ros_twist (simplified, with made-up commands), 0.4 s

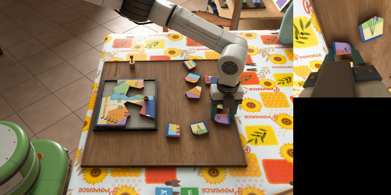R 934 -81 29, 0 0 -100, -100 -3 0, 54. Base. Camera 730 -780 759, -5 74 -68, 100 3 -4

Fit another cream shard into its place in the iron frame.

twist: {linear: {x: -0.016, y: -0.002, z: 0.058}, angular: {x: 0.00, y: 0.00, z: -0.09}}
gripper: {position: 0.044}
cmd_vel: {linear: {x: 0.000, y: 0.000}, angular: {z: 0.000}}
